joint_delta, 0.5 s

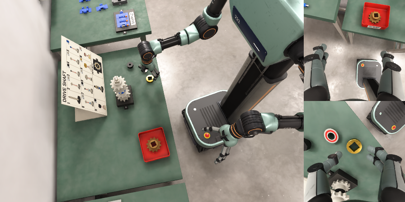R joints 7 1 82 1 -89 -129, 458 -243 66, 0 0 -100, -63 78 0, 60, tips 0 -39 145, 12 38 147, -12 38 147. L joints -39 24 138 9 -68 109, 330 280 203, 50 0 -87, 0 -100 0, 126, tips 0 75 145, 12 -74 147, -12 -74 147. Torso joints 858. Base. Camera 578 391 1155, -7 -39 -92, -94 32 -7

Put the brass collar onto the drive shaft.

R511500419500570499483t500512501i500488500m500488500 B500500500
